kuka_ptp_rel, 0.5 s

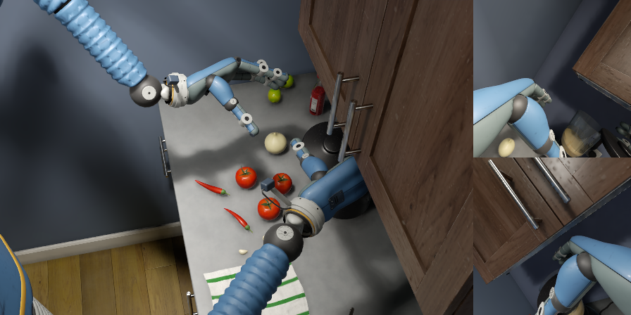R joints 83 41 95 76 -5 3 -23, 982 -143 1315, 39 89 -24, 90 -32 28, 154, tips 29 -12 198, 37 167 198, 7 168 200, -25 146 199. L joints 125 15 29 100 7 48 34, 914 83 1249, 65 -66 -38, -74 -65 -13, 154, tips 27 18 196, 37 -167 198, 7 -168 200, -22 -168 194. Torso joints 386. Camera 425 -872 2362, 24 57 -78, 92 -39 0

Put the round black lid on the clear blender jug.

R: PTP_REL {A1 4.47, A2 -11.08, A3 -5.48, A4 -17.18, A5 1.31, A6 -6.00, A7 1.78}
R: GRIP(138.7)
L: PTP_REL {A1 0.12, A2 0.01, A3 0.00, A4 0.20, A5 0.04, A6 0.14, A7 -0.02}
